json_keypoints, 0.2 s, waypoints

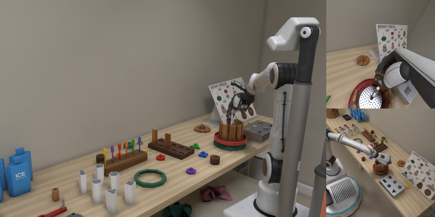R 589 -348 154, 28 22 -93, 68 -73 4, 3, tips 21 52 176, 33 77 178, 9 76 177, -14 60 80, -31 59 72. Base. Camera -536 1112 734, 73 -62 -29, -64 -77 2
{"arm": {"points": [554.8, -373.7, 266.1, 580.9, -339.2, 153.5, 596.8, -356.4, 154.4], "thumb": [21.2, 51.9, 175.8], "index": [33.2, 76.9, 177.6], "middle": [8.5, 76.4, 177.3], "ring": [-14.1, 60.2, 79.6], "little": [-31.0, 59.0, 72.4]}, "base": [0.0, 0.0, 0.000]}

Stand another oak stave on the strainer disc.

{"arm": {"points": [553.9, -373.4, 265.3, 580.8, -339.9, 152.8, 594.5, -354.4, 153.5], "thumb": [24.1, 72.0, 168.2], "index": [31.2, 67.7, 173.9], "middle": [7.8, 66.7, 172.7], "ring": [-14.3, 60.6, 79.2], "little": [-30.4, 58.9, 72.4]}, "base": [0.0, 0.1, 0.000]}
